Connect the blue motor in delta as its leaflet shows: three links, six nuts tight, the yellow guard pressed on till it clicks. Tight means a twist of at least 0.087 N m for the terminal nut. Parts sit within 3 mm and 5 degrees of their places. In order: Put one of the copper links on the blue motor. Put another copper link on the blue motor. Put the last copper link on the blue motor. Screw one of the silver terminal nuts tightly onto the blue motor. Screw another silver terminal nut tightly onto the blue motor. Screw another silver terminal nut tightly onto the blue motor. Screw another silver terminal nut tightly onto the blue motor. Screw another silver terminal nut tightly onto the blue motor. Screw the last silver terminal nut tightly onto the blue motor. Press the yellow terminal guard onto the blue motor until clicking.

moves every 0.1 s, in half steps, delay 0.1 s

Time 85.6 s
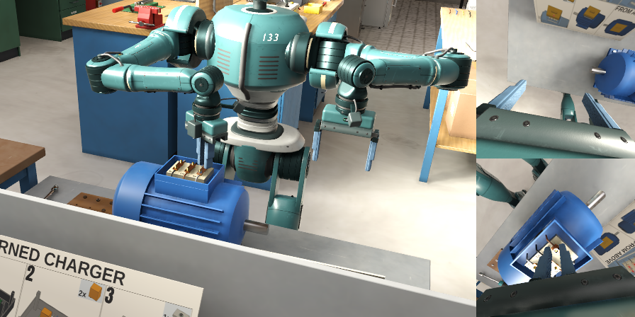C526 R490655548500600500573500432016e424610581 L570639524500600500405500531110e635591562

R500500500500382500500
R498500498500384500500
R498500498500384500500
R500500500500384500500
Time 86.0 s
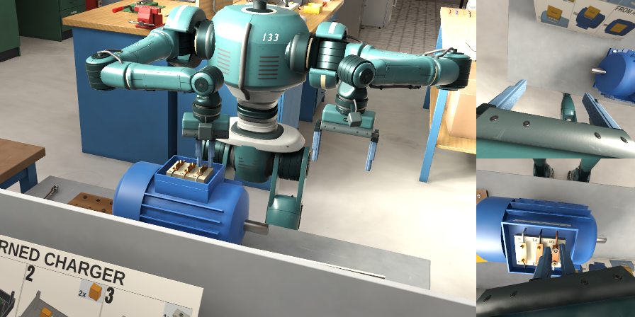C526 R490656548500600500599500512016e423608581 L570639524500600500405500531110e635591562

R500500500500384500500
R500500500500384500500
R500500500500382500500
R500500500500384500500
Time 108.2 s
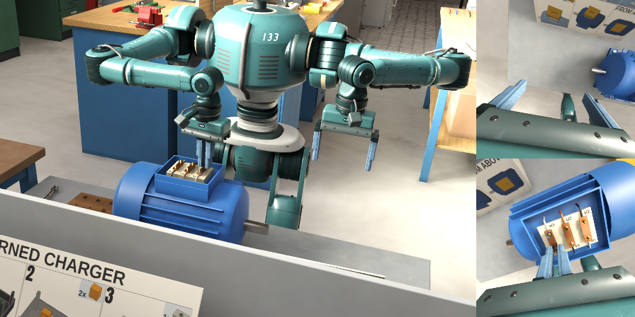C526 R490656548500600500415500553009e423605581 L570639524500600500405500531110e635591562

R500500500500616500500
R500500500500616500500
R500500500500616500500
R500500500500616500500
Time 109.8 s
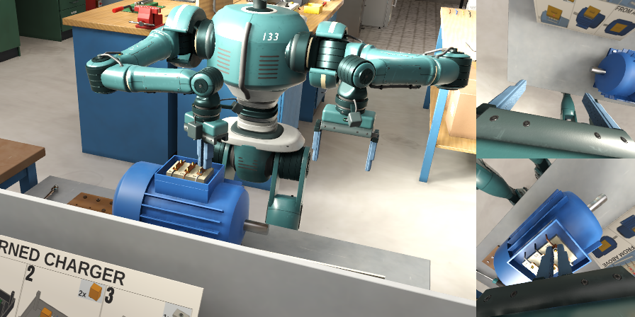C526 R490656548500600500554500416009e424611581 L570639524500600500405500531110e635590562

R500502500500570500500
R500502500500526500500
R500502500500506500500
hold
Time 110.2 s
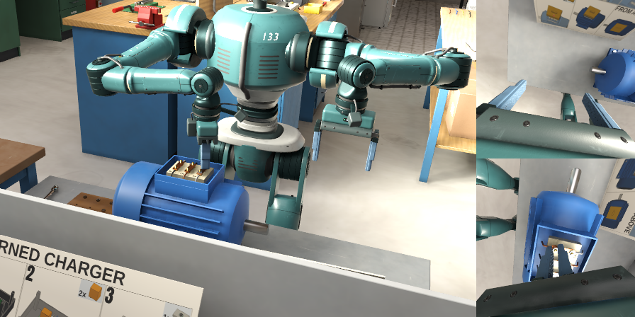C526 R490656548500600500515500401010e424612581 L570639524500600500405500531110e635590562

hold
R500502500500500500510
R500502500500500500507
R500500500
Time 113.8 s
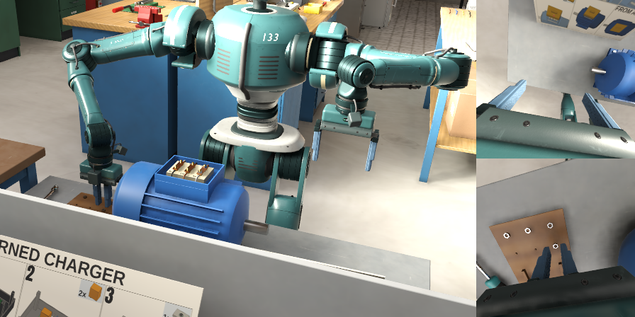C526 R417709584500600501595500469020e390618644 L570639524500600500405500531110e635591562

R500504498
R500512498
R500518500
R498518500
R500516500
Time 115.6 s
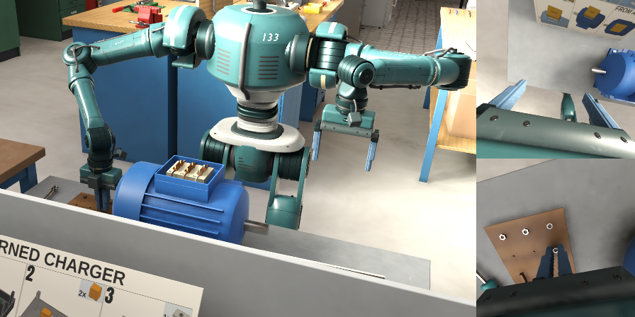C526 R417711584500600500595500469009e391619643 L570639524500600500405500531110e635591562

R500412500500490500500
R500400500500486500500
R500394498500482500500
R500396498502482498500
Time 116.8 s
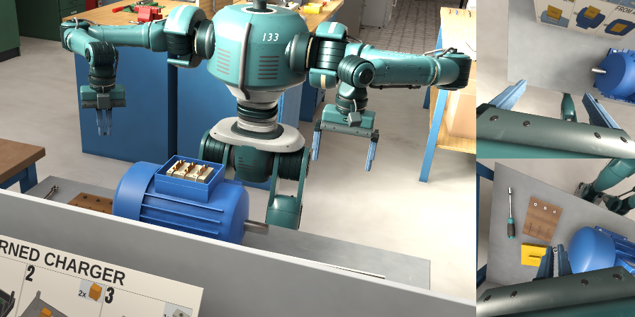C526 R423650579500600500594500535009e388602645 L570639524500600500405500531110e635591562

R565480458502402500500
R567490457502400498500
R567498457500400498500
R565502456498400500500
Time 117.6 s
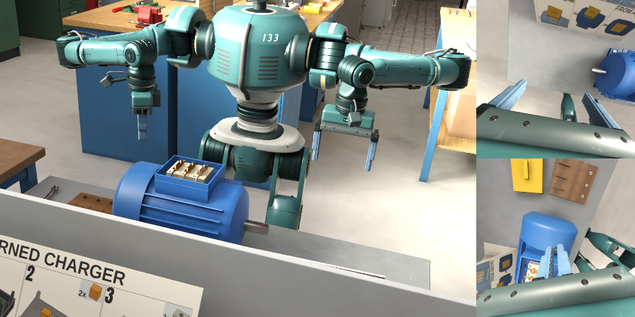C526 R452645561499600501472499596009e397605610 L570639524500600500405500531110e635591561

R567504457500400500500
R567504457500400498500
R567504458500400498500
R565506458498402500500
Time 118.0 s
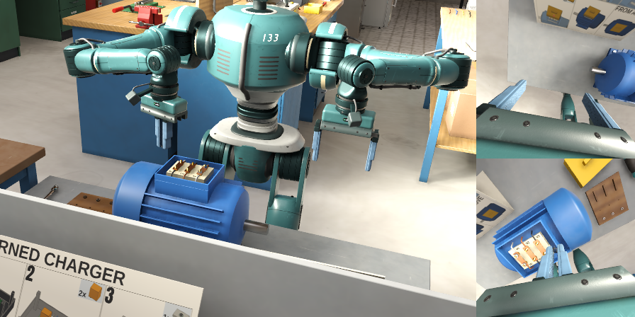C526 R466646552500600501414499550009e407606595 L570639524500600500405500531110e635591561

R558514462498410500500
R550522467500424500500
R530526481500454500500
R511526493
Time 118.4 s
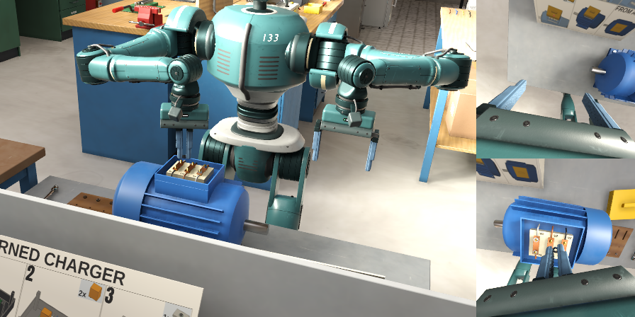C526 R479649544500600501401500486009e418606585 L570639524500600500405500531110e635591561

R500516500
hold
hold
hold
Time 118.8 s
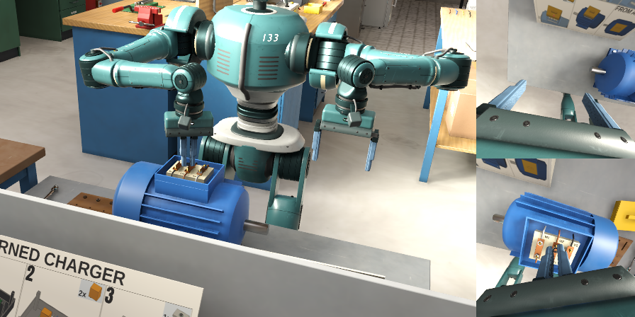C526 R480653543500600500402500479009e419608584 L570639524500600500405500531110e635591561

R498506502
R498510502
R500510500
R500508500
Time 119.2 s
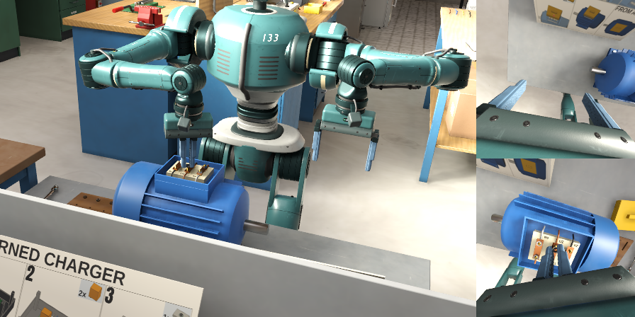C526 R480654543500600500402500480009e418609584 L570639524500600500405500531110e635591562

R500508500
R500506500500508500500
R500504500500548500500
R500502500500594500500
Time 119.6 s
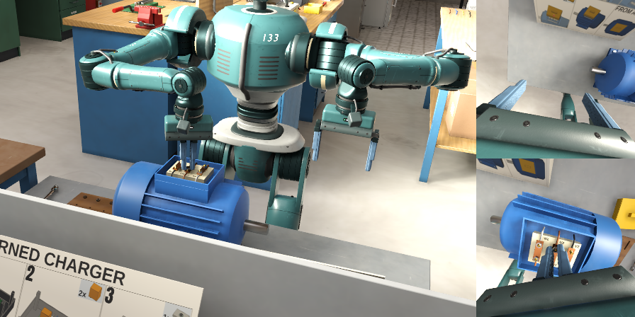C526 R480655543500600500401500486009e418609584 L570639524500600500405500531110e635591562

R500502500500616500500
R500502500500620500500
R498502500500618500500
R498502500500618500500
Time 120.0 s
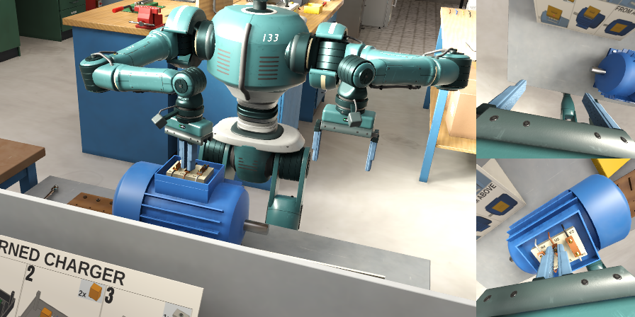C526 R480655543500600500432500573009e419611584 L570639524500600500405500531110e635591562

R498502500500620500500
R498502500500620502500
R498502500500620502500e498488500
R498502500500620500500
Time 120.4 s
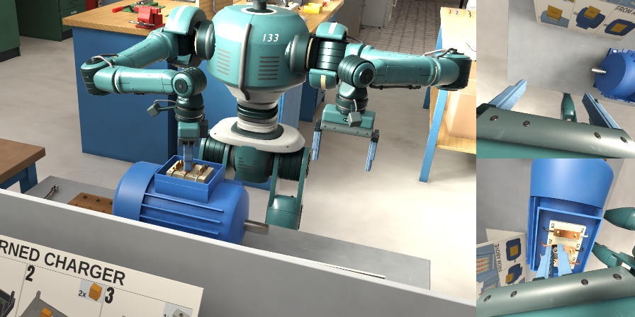C526 R480655543500600500514500599009e419612584 L570639524500600500405500531110e635591562

R498502500500618500500
R498502500500620500500
R498502500500620502500
R498502502500618502500
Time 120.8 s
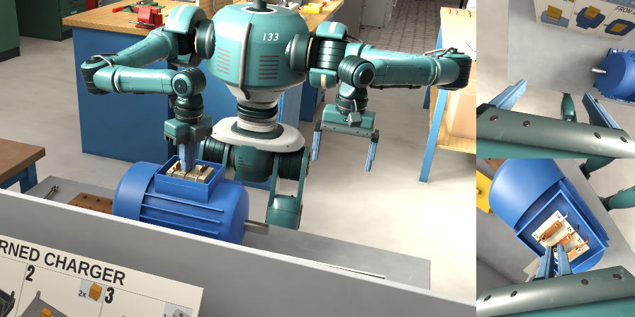C526 R480655543500600501580500560009e419612585 L570639524500600500405500531110e635591562

R498502502500618500500e496486500
R498502502500620500500
R498502502500620500500
R498502502500620500500
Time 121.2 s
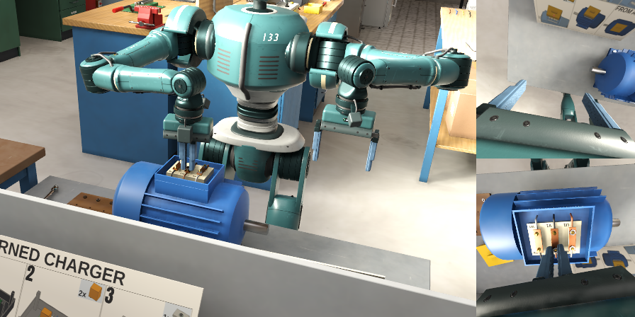C526 R480655543500600500597500475009e419611585 L570639524500600500405500531110e635591562

R500502502502618500500
R500502502502620500500
R500502502500620500500
R500502500500610500500e502504500
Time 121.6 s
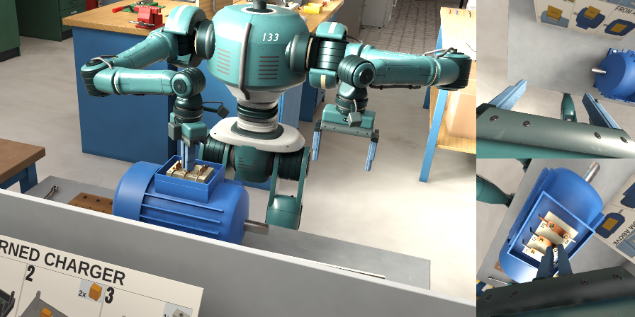C526 R480655543500600500541500409009e419614585 L570639524500600500405500531110e635591562

R500502500500568500500
R500502500500526500500
hold
hold
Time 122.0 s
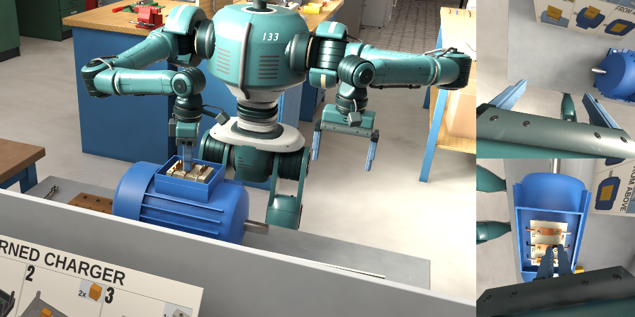C526 R480655543500600500500500400009e419614585 L570639524500600500405500531110e635590562

R500502500500498500510
R500502500500498500507
hold
hold
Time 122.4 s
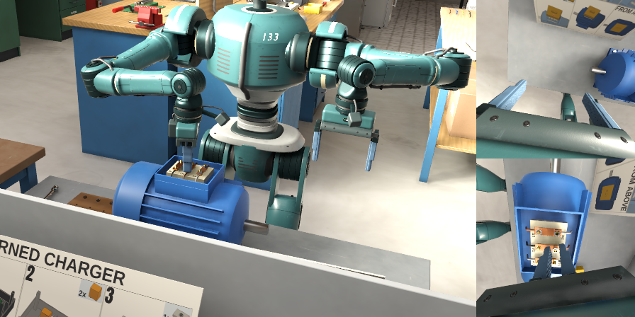C526 R480656543500600500501500400016e419615585 L570639524500600500405500531110e635591562

R500500500500492500500
R500498500500452500500
R500498500500408500500
R500498500500388500500
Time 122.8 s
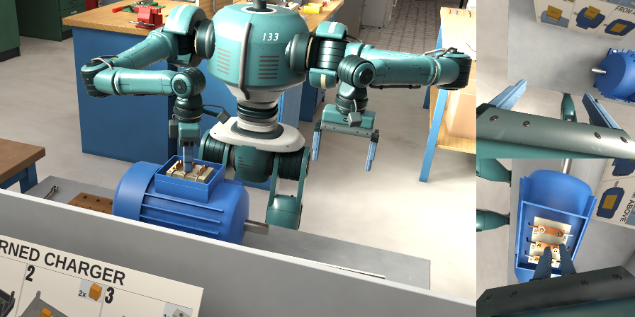C526 R480656543500600500525500403016e419614585 L570639524500600500405500531110e635590562

R498498500500384500500
R498500500500382500500
R500500500500384500500
R500500500500384500500
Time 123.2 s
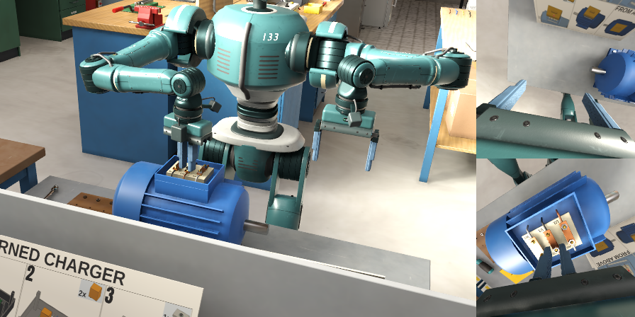C526 R480656543500600501590500457016e419612585 L570639524500600500405500531110e635590562

R500500500500384500500
R500500500500384500500
R500500500500384500500
R500500500500382500500
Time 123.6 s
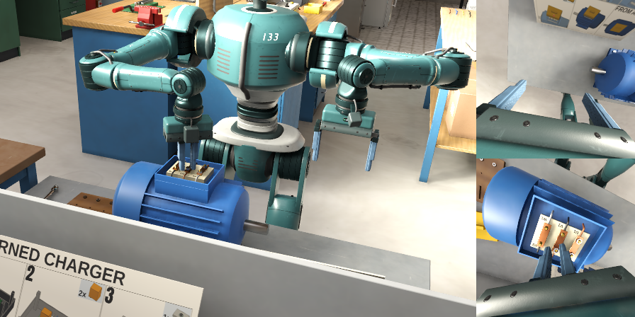C526 R480655543500600501591500541016e418610585 L570639524500600500405500531110e635590562

R500500500500382500500
R500500500500384500500
R500500500500384500500
R500500500500384500500
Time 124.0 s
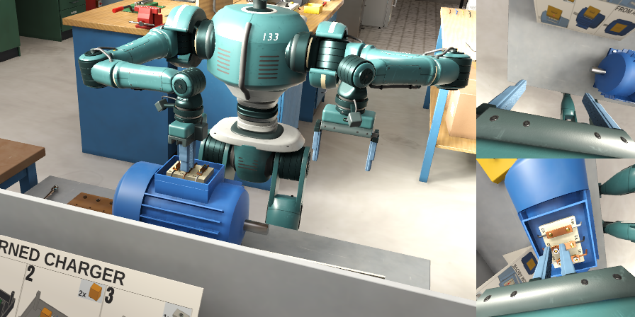C526 R480656543500600500527500596016e418608585 L570639524500600500405500531110e635590562

R500500500500384500500
R500500500500384500500
R500500500500384500500
R500500500500384500500
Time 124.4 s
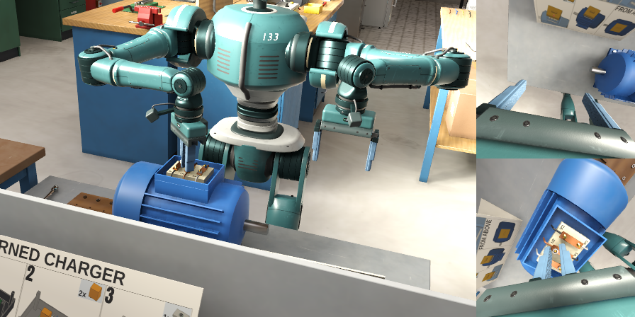C526 R480656543500600500444500583016e418606585 L570639524500600500405500531110e635590562

R500500500500384500500
R502500500500384500500
R500500500500382500500
R500500500500382502500
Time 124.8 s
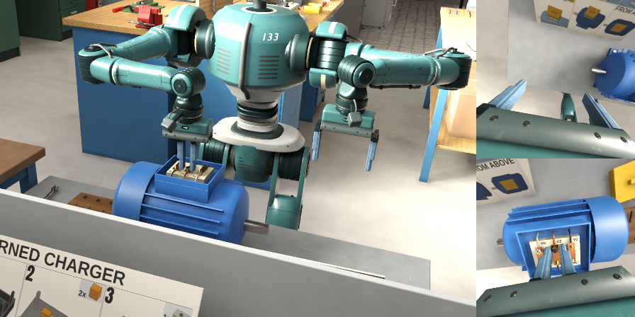C526 R480656543500600500401500510016e417605585 L570639524500600500405500531110e635590562

R500500500500392502500
R500500500502432500500
hold
hold
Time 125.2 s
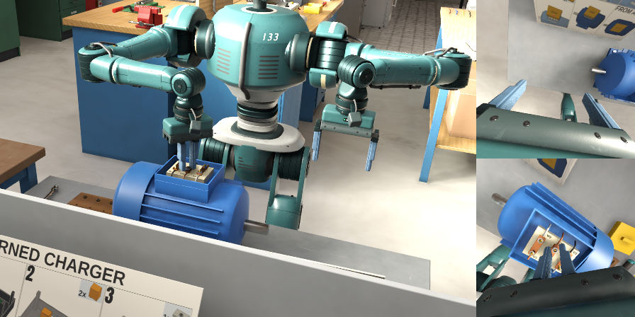C526 R480656543500600501414500449016e418604585 L570639524500600500405500531110e635590562

hold
R502500500
R504500500500500500484
hold
hold
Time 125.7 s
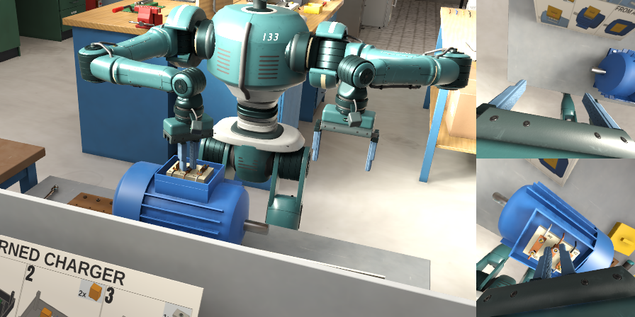C526 R480656543500600501414500449011e418604584 L570639524500600500405500531110e635590562

hold
R500500500500508500500
R500500500500548500500
R500500500500592500500
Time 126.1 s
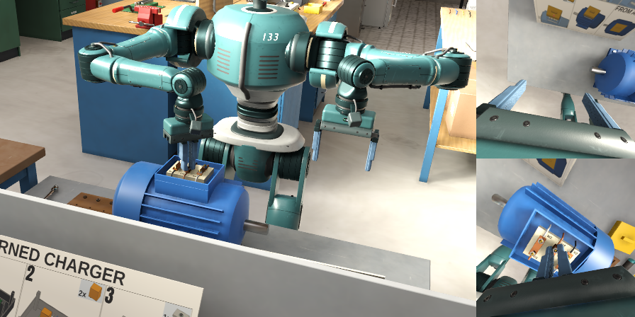C526 R480656543500600500407500463009e418604584 L570639524500600500405500531110e635590562

R500500500500612500500
R500500500498616500500
R500500500500616500500
R500500500500616500500
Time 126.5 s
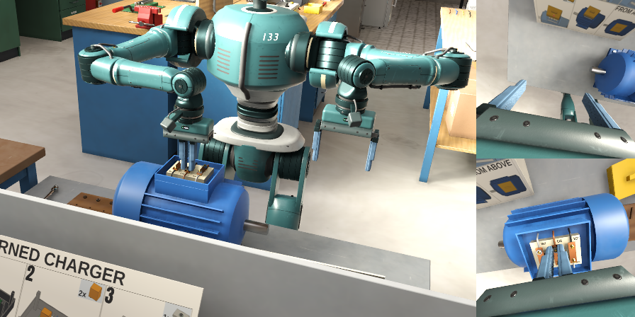C526 R480656543500600500407500536009e418605584 L570639524500600500405500531110e635590562

R500500500500616500500
R500500500500616500500
R500500500500618500500
R500500500500618500500
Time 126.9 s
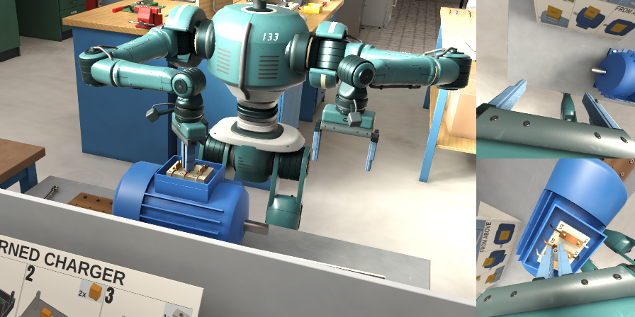C526 R480656543500600501467499594009e418607584 L570639524500600500405500531110e635590562

R500500500500616500500
R500500500500616500500
R500500500500616500500
R500500500500616500500
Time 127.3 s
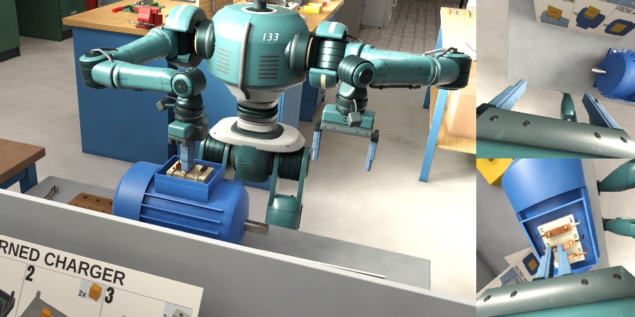C526 R480656543500600501551499586009e418608584 L570639524500600500405500531110e635590562

R500500500500616502500
R500500500500618502500
R500500500500618500500
R500500500500616500500
